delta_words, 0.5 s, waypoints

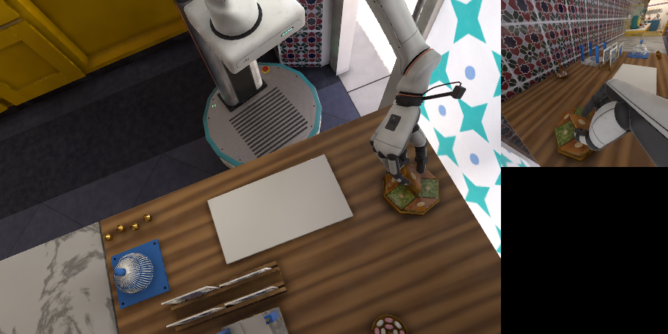R 276 930 278, 38 77 -51, -80 0 -60, 16, tips 21 40 177, 21 92 178, 9 62 98, -14 58 87, -31 57 79. Base. Camera 1011, -17 93 33, 98 18 0

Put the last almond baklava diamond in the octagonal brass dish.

R left 1 near 1 tipaway 0 close 15t500504500i500497499m500500500r500501501l500500500 B500500500
